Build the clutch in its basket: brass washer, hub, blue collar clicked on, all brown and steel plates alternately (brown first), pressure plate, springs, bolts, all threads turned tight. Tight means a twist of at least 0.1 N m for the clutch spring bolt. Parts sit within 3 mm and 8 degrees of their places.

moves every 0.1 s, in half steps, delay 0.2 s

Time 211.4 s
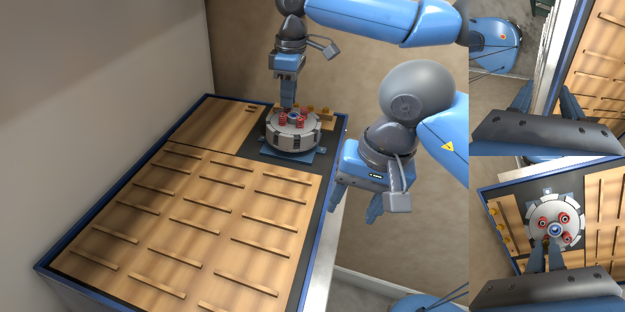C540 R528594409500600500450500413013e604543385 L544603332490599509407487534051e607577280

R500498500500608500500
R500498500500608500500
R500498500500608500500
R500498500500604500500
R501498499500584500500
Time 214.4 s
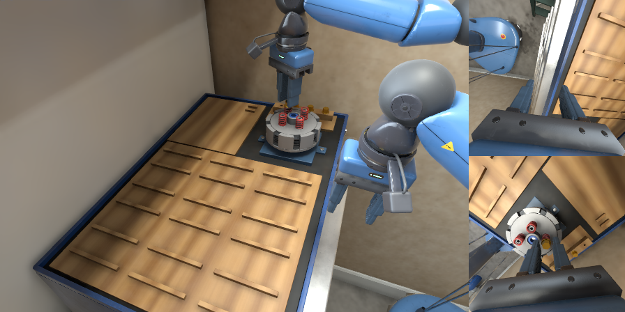C540 R528592409500600500448500585026e604543386 L544603332490599509407487534051e607577280

R512504532500434500500
R516520539500416500500
R517528543500402500500
R519532548500394500500
R517532549500394500500
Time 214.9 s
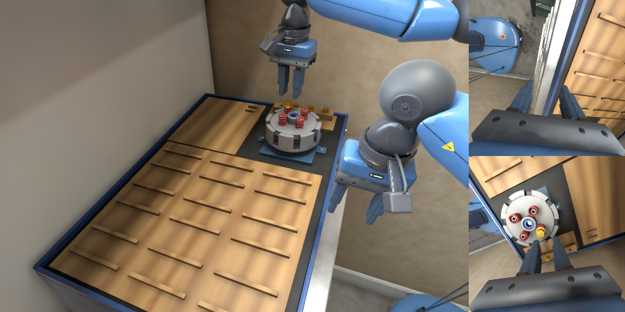C540 R530592415500600500413500550026e605543389 L544603331490599509407487534051e607577280

R519532548500394500500
R519530548500394500500
R517530546500396500500
R515528543500404500500
R514526536500420500500
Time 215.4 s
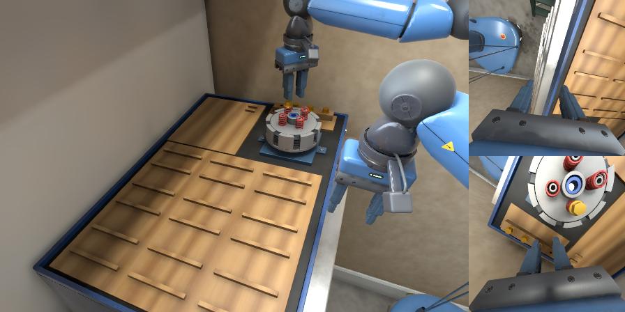C540 R536601429500600500411500454026e608543395 L544603332490599509407487534051e607577280

R511522525500440500500
R506514513500464500500
R502506506501484501500
R500502503501494501500
hold
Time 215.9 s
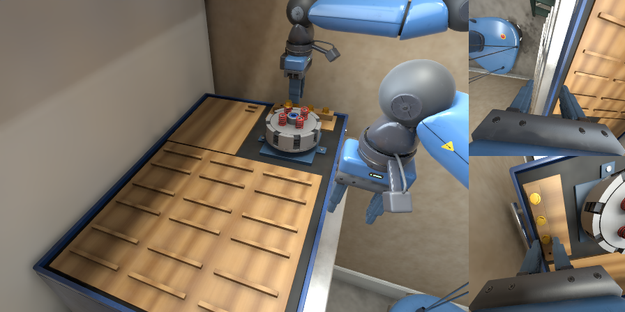C540 R539608437501600499458500409026e608541400 L544603332490599509407487534051e607577280

R500500500
hold
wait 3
R501508499500498500500
R504518499
R504522499
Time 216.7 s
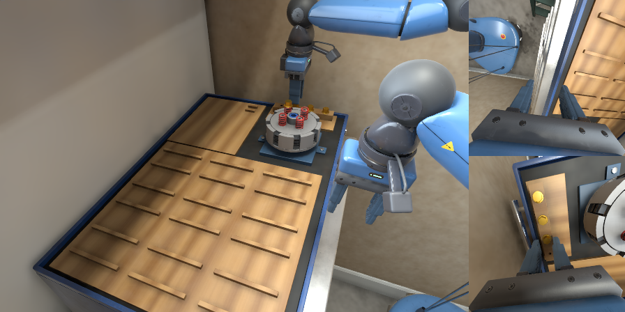C540 R539608437500600500461500408026e609541400 L544603332490599509407487534051e607577280

R501520499
R500512500
hold
hold
R500498500500500500481
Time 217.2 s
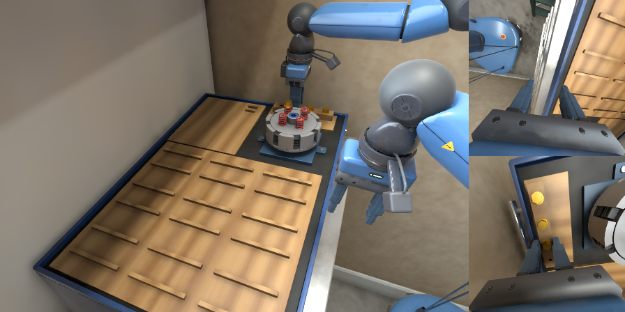C540 R539613437500600500461500408026e608541400 L544603332490599509407487534051e607577280

hold
hold
hold
hold
hold
hold
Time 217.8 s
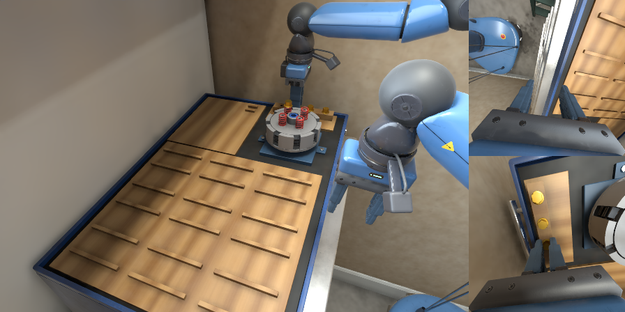C540 R539613437500600500461500408013e608541400 L544603332490599509407487534051e607577280

hold
R500492500
R500482500
R500468494500494500500
R499456490500484500500
R498452480500466500500
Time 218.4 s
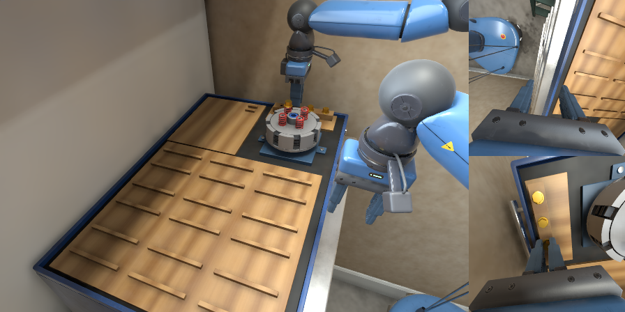C540 R539610437500600500462500408013e609541400 L544603332490599509407487534051e607577280

R498454467500448500500
R497462454500426500500
R496470447501410499500
R493474442501400499500
R494474439499396499500
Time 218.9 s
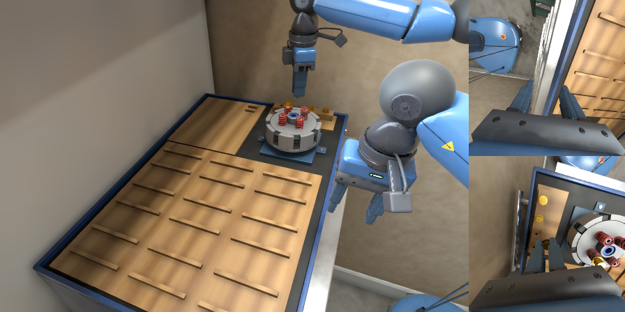C540 R538599429500600500510500401013e610546395 L544603332490599509407487534051e607577280

R494474439499394499500
R494472439500394500500
R495474440500394500500
R495474440500394500500
R494474439500396500500
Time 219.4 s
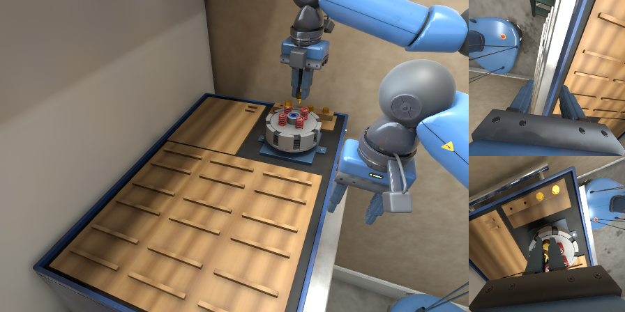C540 R536591412500600501589500454013e610549387 L544603332490599509407487534051e607577280

R495474440500398500500
R496482447500408503500
R495492456501422504500
R498506467501444501500
R498516480499466496500
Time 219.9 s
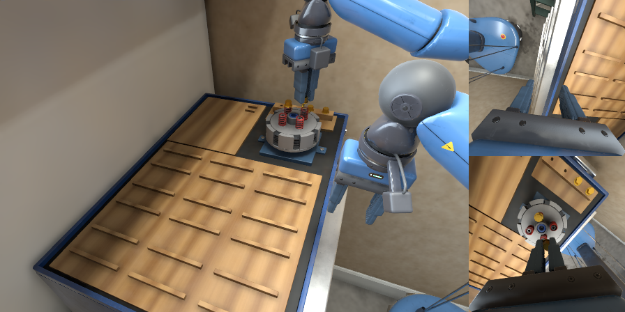C540 R535586397498600501590501543013e610551380 L544603331490599509407487534051e607577280

R498518491499484496500
R499514499
R500510500
R501504499500500500500
R501500499
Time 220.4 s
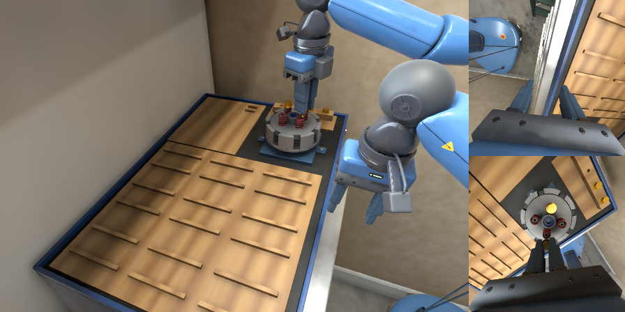C540 R534589393500600500578500563013e610551378 L544603332490599509407487534051e607577280

hold
hold
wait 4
R500500503
R497502505
R494502508
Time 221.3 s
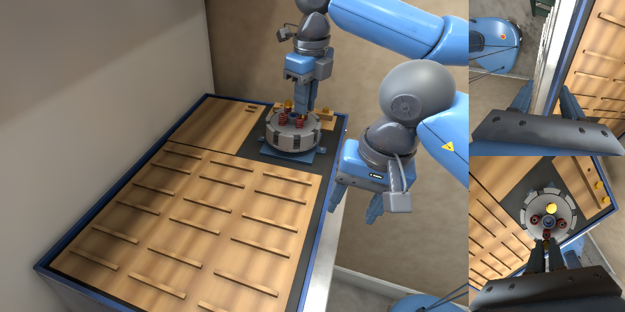C540 R534590393500600500578500563013e610552378 L544603332490599509407487534051e607577280

R492502509
R495504507
R500508503
R500510500
R500510500
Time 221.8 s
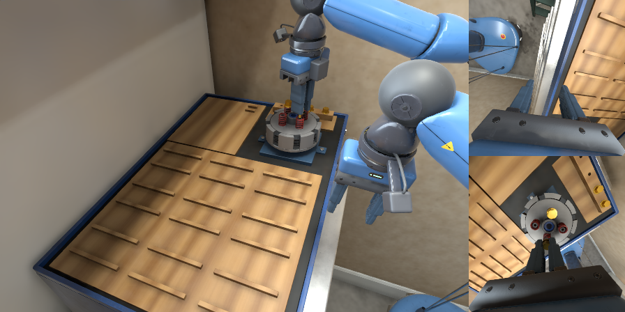C540 R533591395500600500578500563013e609550379 L544603332490599509407487534051e607577280

R500510500
R501508499
hold
R500504500
hold
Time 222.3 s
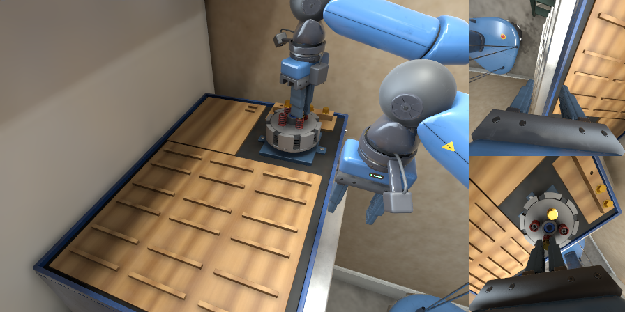C540 R533593395500600500578500563013e610551378 L544603331490599509407487534051e607577280

hold
R500502500500528500500
R500502500500572500500
R500500500500600500500
R500500500500608500500
R500500500500610500500
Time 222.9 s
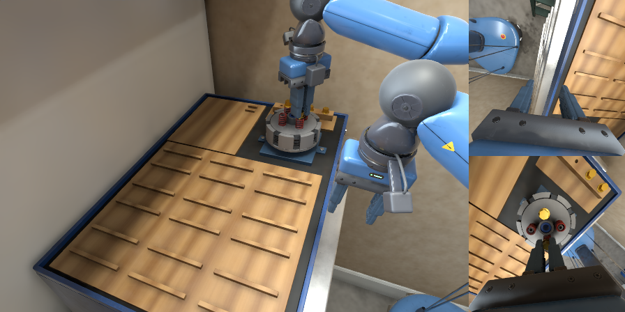C540 R533593395500600500595500532013e610551378 L544603331490599509407487534051e607577280

R500500500500608500500
R500500500499608501500
R500500500499610501500
R500500500500608500500
R500500500500608500500
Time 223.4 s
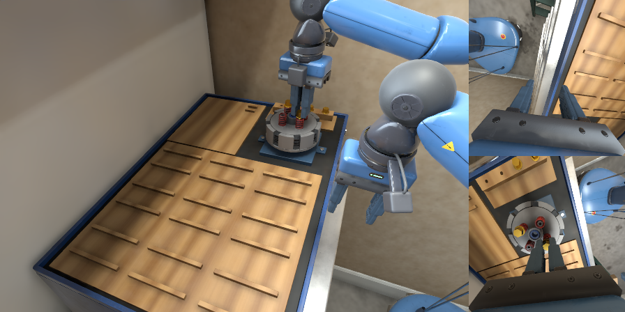C540 R533593395500600500576500435013e610551378 L544603331490599509407487534051e607578280

R500500500500608500500
R499500501500608500500
R499500501500610500500
R499500501500608500500
R499500501500608500500
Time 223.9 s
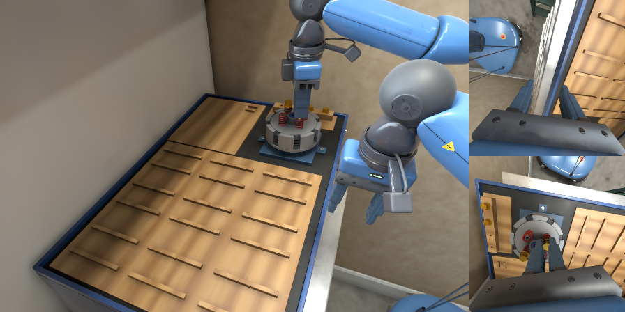C540 R533593395500600500484500401013e609551378 L544603331490599509407487534051e607577280

R499500501500608500500
R499500501500608500500
R499500501500608500500
R499500501500608500500
R501500501500610500500
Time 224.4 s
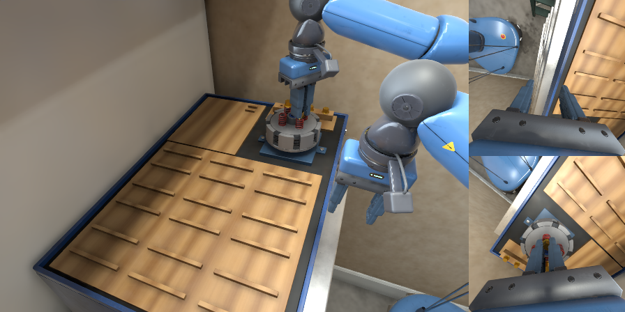C540 R533593395500600500407500462013e609550379 L544603331490599509407487534051e607577280

R501500501500610500500
R501500501500608500500
R500500500500608500500
R500500500500608500500
R500500500500608500500
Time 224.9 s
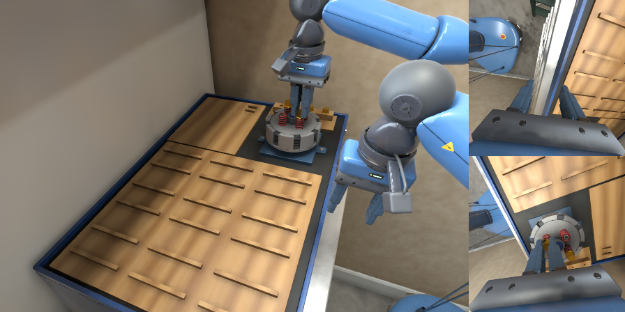C540 R533593395500600500420500560013e610551379 L544603331490599509407487534051e607577280

R501500501500608500510
R501500501500580500509
R501500501500536500500
hold
R500500500
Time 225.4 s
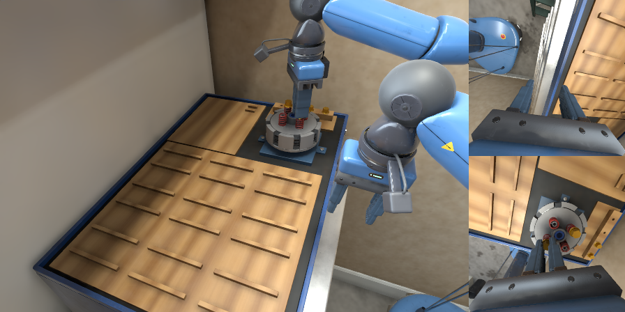C540 R533593395500600500494500600018e610551379 L544603331490599509407487534051e607577280

R500500500500472500500
R499500499500428500500
R499500499500402500500
R500498500500396500500
R501498499500394500500
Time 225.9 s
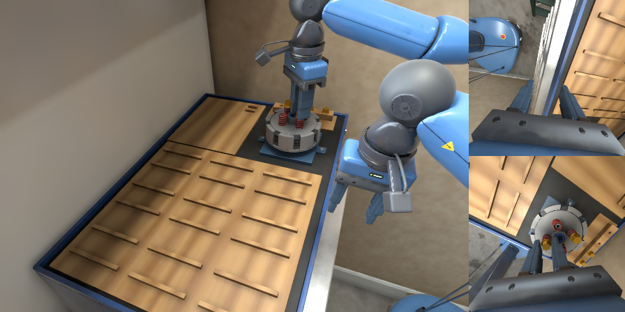C540 R533593395500600500461500592022e610551379 L544603332490599509407487534051e607577280

R501500499500394500500
R500500500500394500500
R500500500500394500500
R500498500500394500500
R500500500500392500500
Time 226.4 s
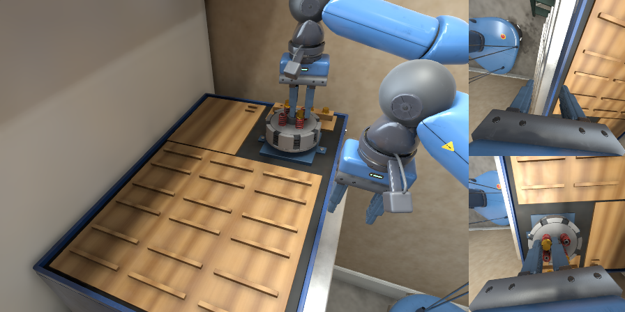C540 R533593395500600500401500517022e609551378 L544603332490599509407487534051e607577280

R500500500500394500500
R503500500500394500500
R503498500500394500500
R500498500500394500500
R500500500500394500500
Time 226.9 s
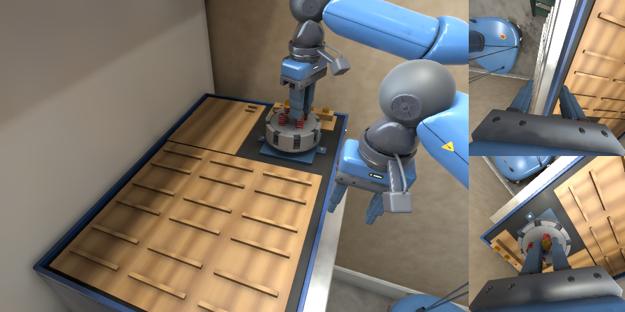C540 R533593395500600500434500425022e610551378 L544603332490599509407487534051e607577280

R500500500500394500500
R500500500500394500500
R500498500500394500500
R500498500500394500500
R500500500500394500500
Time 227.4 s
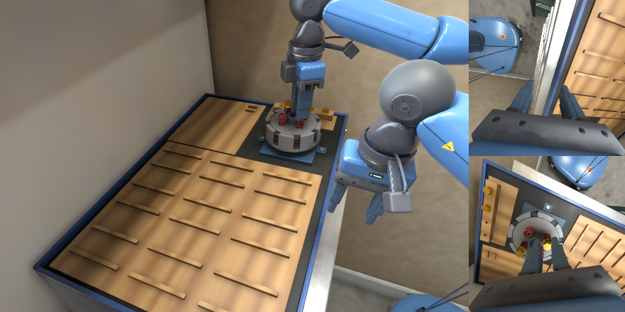C540 R533593395500600500527500404022e610551379 L544603332490599509407487534051e607577280

R500500500500392500500
R500500500500392500500
R501500499500394500500
R501500499501394501500
R500498500501394501500
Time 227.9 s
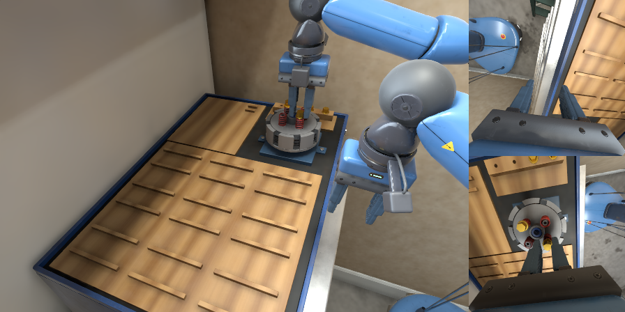C540 R533593395500600500596500472022e609551379 L544603332490599509407487534051e607577280

R500498500500394500487
R500500500500422500500
R500500500500466500500
R500500500500492500500
hold
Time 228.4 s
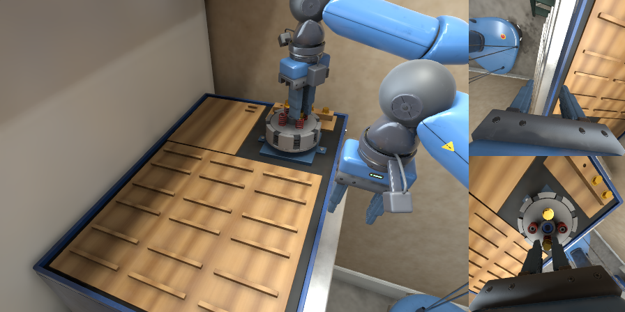C540 R533593395500600500584500554015e610551379 L544603332490599509407487534051e607577280

hold
R500498500500546500495
R500498500500590500504
R500498500500604500500
R500498500500606500500
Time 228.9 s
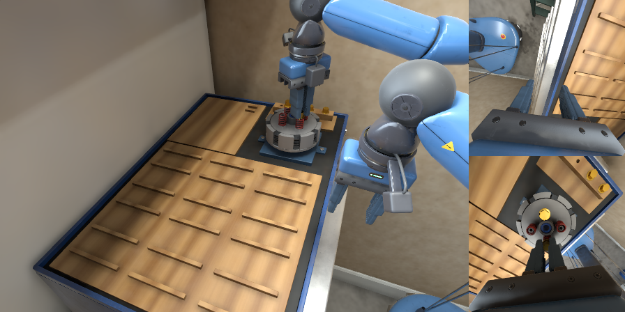C540 R533593395500600500594500534013e610551379 L544603332490599509407487534051e607577280

R500498500500606500500
R500498500500606500500
R500498500500606500500
R500498500500606500500
R500498500500606500500
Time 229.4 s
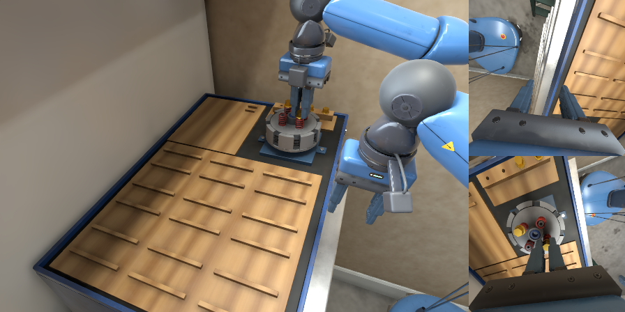C540 R533593395500600500579500439013e610551378 L544603332490599509407487534051e607577280

R500498500500606500500
R500498500500606500500
R499498501500606500500
R499498501500608500500
R499498501500608500500
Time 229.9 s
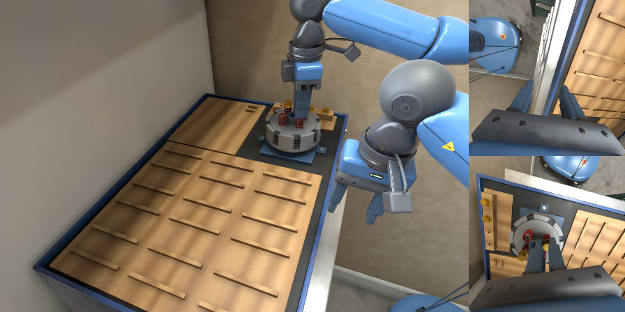C540 R533593395500600500491500400013e610551378 L544603331490599509407487534051e607577280

R499498501500606500500
R499500501501606501500
R499500501501606501500
R500500503501606501500
R500498503500606500500
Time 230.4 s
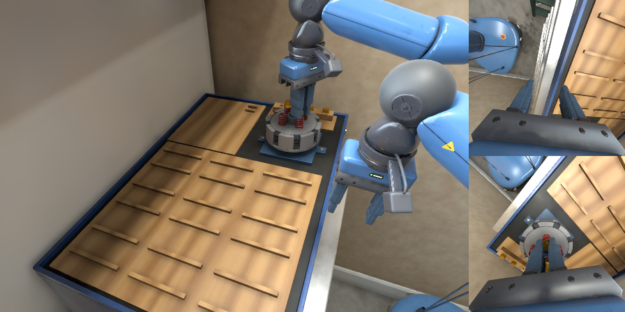C540 R533593395501600500411500455013e609550379 L544603331490599509407487534051e607577280

R500498503500606500500
R501500501501606501500
R501500501501606501500
R501500501500606500500
R501498501500606500500
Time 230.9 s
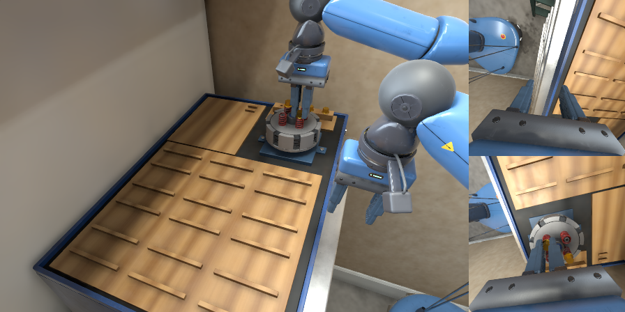C540 R533594395500600500414500551013e610551379 L544603331490599509407487534051e607577280

R500498500500608500500
R500498500500600500510
R500498500500562500509
hold
hold
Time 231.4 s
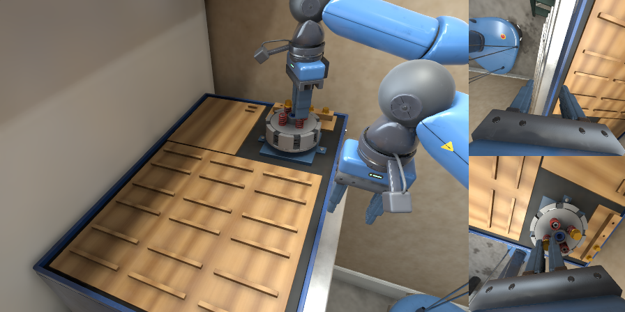C540 R533594395500600500491500600013e610551379 L544603332490599509407487534051e607577280

R503500500500492500500
R500502500500456500500
R500500500500416500500
R500498500500398500500
R501500499500394500500
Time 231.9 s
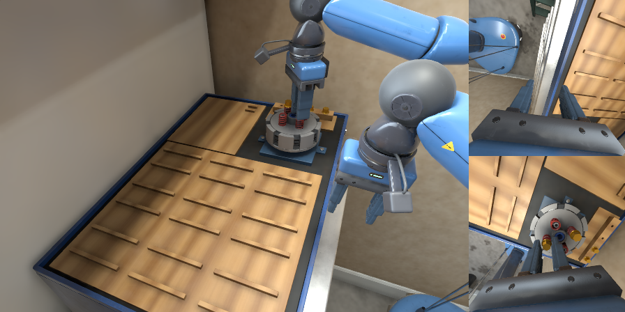C540 R533594395500600500472500596022e610551379 L544603332490599509407487534051e607577280

R501500499500392500500
R500500500500394500500
R500498500500394500500
R500498500500394500500
R500500500500394500500
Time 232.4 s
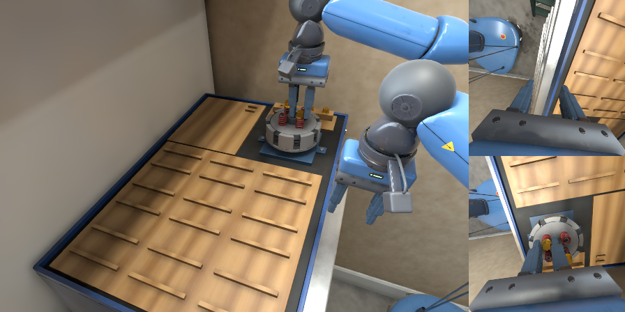C540 R533594395500600500404500528022e609551379 L544603331490599509407487534051e607577280

R500500500500394500500
R501500499500394500500
R501500499500394500500
R500500500500394500500
R500498500500394500500
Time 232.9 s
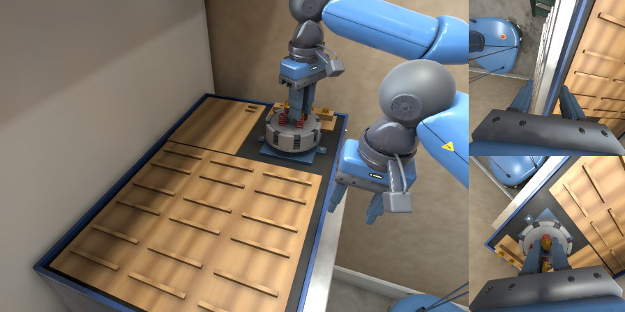C540 R533594395500600500425500434022e609551378 L544603332490599509407487534051e607577280

R500498500500394500500
R500500500500394500500
R500500500500394500500
R501500501500394500500
R503498500500394500500
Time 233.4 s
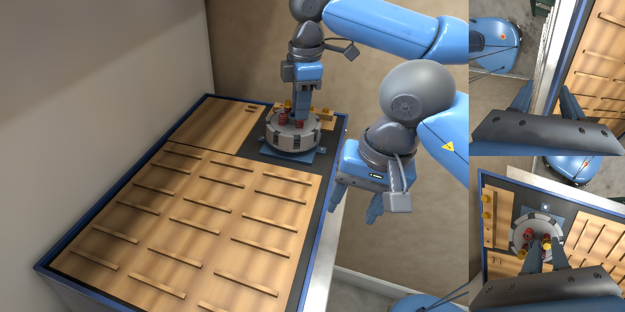C540 R533594395500600500516500401022e609551378 L544603332490599509407487534051e607577280

R501498499500394500500
R499500499500394500500
R500500500500392500500
R500500500500392500500
R500500500500394500500
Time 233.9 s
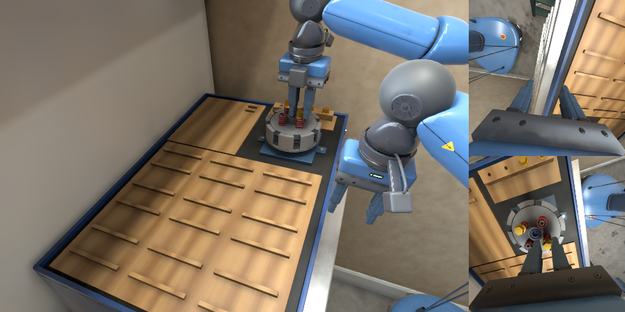C540 R533594395500600500592500460022e610551378 L544603332490599509407487534051e607577280

R500498500500394500500
R500498500500402500486
R500500500500438500500
hold
hold
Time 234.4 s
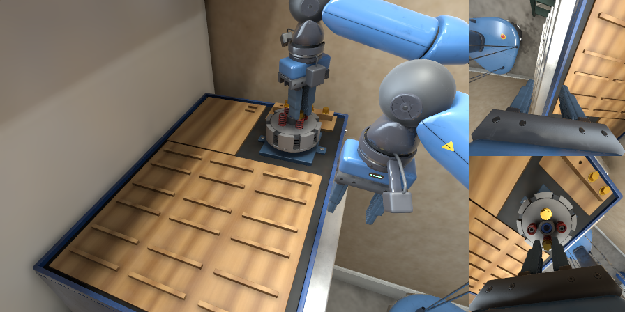C540 R533593395500600500586500551022e609551379 L544603332490599509407487534051e607577280

hold
hold
hold
R501498499500500500504
hold
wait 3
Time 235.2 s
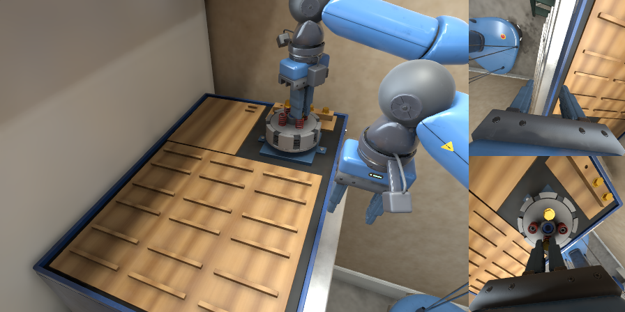C540 R533594395500600500584500554013e609551378 L544603332490599509407487534051e607578280

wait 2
R500498500500544500500
R500498500500588500500
R500498500501604501500
R500498500501606501500
R500498500500608500500
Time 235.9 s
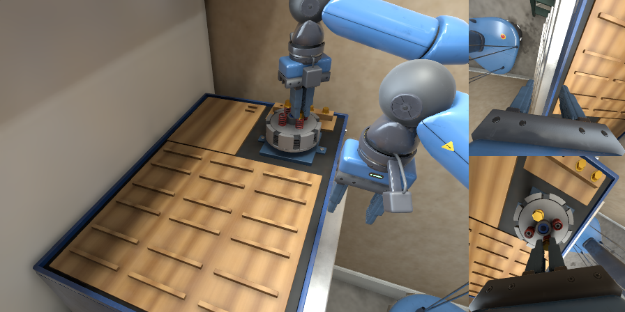C540 R533594395500600500599500515013e609551379 L544603332490599509407487534051e607577280

R500498500500606500500
R500498500500606500500
R500498500500606500500
R500498500500606500500
R500498500500606500500
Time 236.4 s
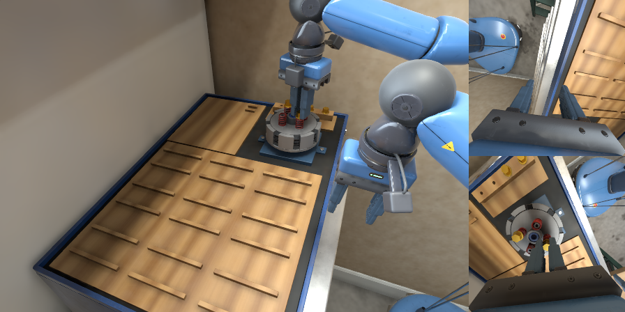C540 R533594395500600500565500424013e610551378 L544603332490599509407487534051e607577280

R500498500500606500500
R500498500500606500500
R499498501500608500500
R499498501500606500500
R499500501501606501500
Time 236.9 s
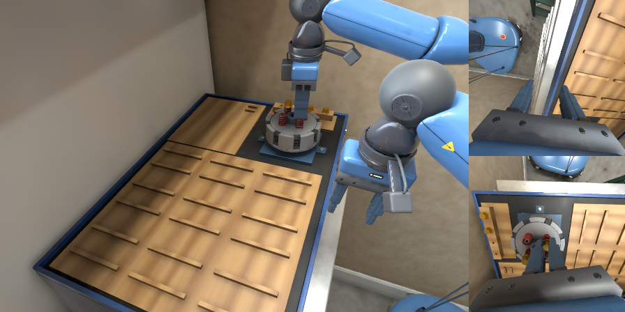C540 R533594395501600500471500404013e610551379 L544603331490599509407487534051e607577280

R499500501501606501500
R499500501500606500500
R500498503500608500500
R500500503500608500500
R501500501500606500500
